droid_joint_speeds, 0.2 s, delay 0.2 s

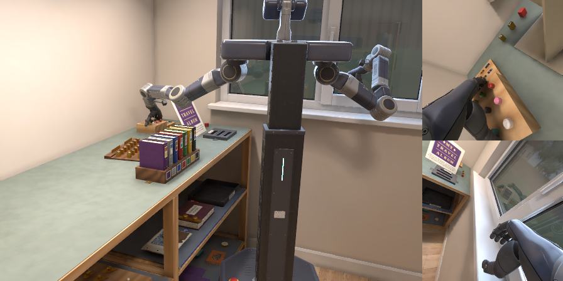R joints 99 63 -43 107 99 -104 -37, 324 -414 290, 14 0 -99, 78 62 11, 50, tips 15 14 124, 21 79 125, 4 79 125, -13 80 122, -27 82 109. L joints 67 64 -48 30 71 -64 -79, 497 658 39, 2 24 -97, -93 36 7, 96, tips 14 27 114, 21 -121 113, 4 -121 117, -12 -121 113, -28 -113 96. Torso joints 631. Base. Camera -1736 271 590, 96 2 -28, 3 -100 2

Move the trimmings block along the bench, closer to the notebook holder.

[0.00, 0.00, 0.00, 0.00, -0.01, 0.00, 0.00, 0.48, 0.000, 0.000, 0.000, 0.000, 0.000, 0.000, 0.000, 0.000, 0.000, 0.000, 0.000, 0.000, 0.000, 0.000, 0.000, 0.00, 0.00, 0.00, 0.01, -0.01, -0.01, 0.02, 0.00, 0.000, 0.000, 0.000, 0.000, 0.000, 0.000, 0.000, 0.000, 0.000, 0.000, 0.006, 0.002, 0.000, 0.000, 0.000, 0.001, 0.000, 0.000, 0.00]
